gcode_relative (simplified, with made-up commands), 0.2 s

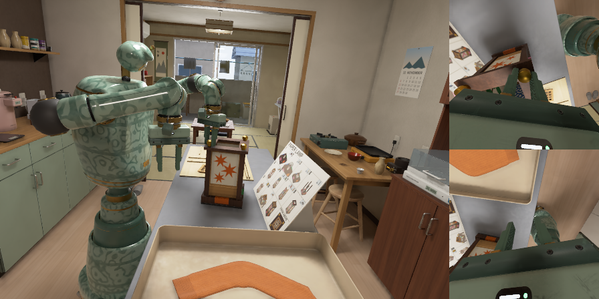R 420 -418 1120, 0 0 -100, -86 -51 0, 40. L 478 -103 1116, 0 0 -100, -88 47 0, 24. Base. Camera 669 -1091 1405, -12 95 -30, 99 15 7

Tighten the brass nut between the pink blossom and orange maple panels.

T2 G91 G1 X1.0 Y-0.3 Z-0.1 A0.4 B0.1 C-23.6 S14.6
